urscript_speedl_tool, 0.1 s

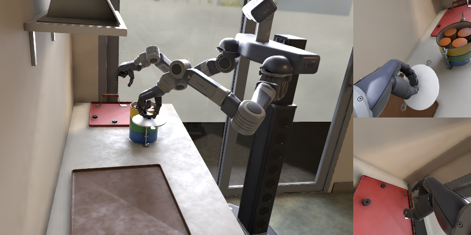R -238 490 1656, -19 94 28, -94 -26 21, 35, tips 15 12 124, 15 82 125, 6 43 74, -10 41 66, -21 39 60. L -67 486 1213, 0 100 0, 96 0 -27, 20, tips 15 -28 124, 24 -63 126, 6 -63 125, -10 -43 56, -22 -42 51. Base. Camera 706, 3 37 93, 100 -9 0

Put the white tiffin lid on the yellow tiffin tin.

speedl(in_tool([-0.083, 0.089, 0.097, 0.06, -0.08, 0.71]), a=5) # right
rq_move(161) # right
set_thumb([0.000, 0.000, 0.000]) # right
set_index([0.000, 0.000, 0.000]) # right
set_middle([0.000, 0.000, 0.000]) # right
set_ring([0.000, 0.000, 0.000]) # right
set_little([0.000, 0.000, 0.000]) # right
speedl(in_tool([0.219, -0.101, -0.054, -0.01, -0.01, 0.04]), a=5) # left
rq_move(239) # left
set_thumb([0.000, 0.000, 0.000]) # left
set_index([0.000, 0.000, 0.000]) # left
set_middle([0.000, 0.000, 0.000]) # left
set_ring([0.000, 0.000, 0.000]) # left
set_little([0.000, 0.000, 0.000]) # left
set_base([0.000, 0.000, 0.00])
